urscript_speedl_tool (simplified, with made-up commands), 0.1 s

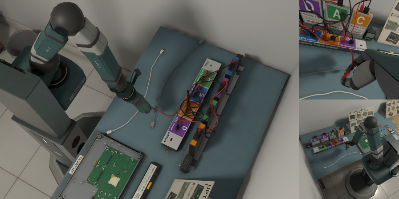R -116 1342 648, 6 91 42, 59 31 -75, 8, tips 15 30 124, 15 64 126, 6 44 75. Base. Camera 1431, -7 89 45, 100 7 0

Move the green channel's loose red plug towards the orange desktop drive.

speedl(in_tool([0.003, -0.002, -0.003, 0.00, 0.00, 0.00]), a=5)
rq_move(233)
set_thumb([0.000, 0.000, 0.000])
set_index([0.000, 0.000, 0.000])
set_middle([0.000, 0.000, 0.000])
set_base([0.000, 0.000, 0.00])
